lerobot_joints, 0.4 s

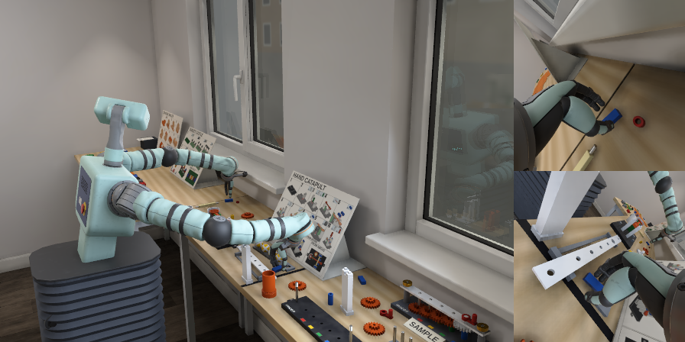R joints 60 68 -47 61 153 -109 -65, 533 -395 25, 0 0 -100, -19 98 0, 30, tips 13 18 104, 17 61 105, 4 61 105. L joints 91 46 -89 45 93 -95 131, 694 386 38, 0 0 -100, -23 -97 0, 30, tips 12 -19 104, 18 -61 105, 3 -61 105. Torso joints 167. Base. Camera -231 -1771 816, 43 86 -27, 89 -46 -3
{"right_j1.pos": 60.3, "right_j2.pos": 68.5, "right_j3.pos": -46.8, "right_j4.pos": 61.1, "right_j5.pos": 152.8, "right_j6.pos": -108.7, "right_j7.pos": -65.4, "right_grip.pos": 37, "right_thumb_x.pos": 12.5, "right_thumb_y.pos": 18.2, "right_thumb_z.pos": 104.4, "right_index_x.pos": 17.4, "right_index_y.pos": 60.8, "right_index_z.pos": 105.0, "right_middle_x.pos": 3.6, "right_middle_y.pos": 61.0, "right_middle_z.pos": 105.4, "left_j1.pos": 91.3, "left_j2.pos": 46.2, "left_j3.pos": -89.0, "left_j4.pos": 45.0, "left_j5.pos": 93.4, "left_j6.pos": -95.0, "left_j7.pos": 130.5, "left_grip.pos": 37, "left_thumb_x.pos": 12.3, "left_thumb_y.pos": -18.5, "left_thumb_z.pos": 103.9, "left_index_x.pos": 17.7, "left_index_y.pos": -60.7, "left_index_z.pos": 104.9, "left_middle_x.pos": 3.3, "left_middle_y.pos": -60.6, "left_middle_z.pos": 105.0, "t1.pos": 167.2, "forward.pos": 0.0, "left.pos": 0.0, "turn_left.pos": 0.0}

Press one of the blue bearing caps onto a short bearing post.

{"right_j1.pos": 60.5, "right_j2.pos": 69.7, "right_j3.pos": -46.6, "right_j4.pos": 64.2, "right_j5.pos": 153.3, "right_j6.pos": -108.2, "right_j7.pos": -63.2, "right_grip.pos": 37, "right_thumb_x.pos": 12.5, "right_thumb_y.pos": 18.2, "right_thumb_z.pos": 104.5, "right_index_x.pos": 17.9, "right_index_y.pos": 61.0, "right_index_z.pos": 105.3, "right_middle_x.pos": 3.1, "right_middle_y.pos": 60.9, "right_middle_z.pos": 105.6, "left_j1.pos": 91.3, "left_j2.pos": 46.1, "left_j3.pos": -89.0, "left_j4.pos": 44.9, "left_j5.pos": 93.4, "left_j6.pos": -95.0, "left_j7.pos": 130.5, "left_grip.pos": 37, "left_thumb_x.pos": 12.4, "left_thumb_y.pos": -18.3, "left_thumb_z.pos": 103.9, "left_index_x.pos": 17.6, "left_index_y.pos": -60.7, "left_index_z.pos": 104.9, "left_middle_x.pos": 3.4, "left_middle_y.pos": -60.7, "left_middle_z.pos": 105.0, "t1.pos": 167.3, "forward.pos": 0.0, "left.pos": 0.0, "turn_left.pos": 0.0}
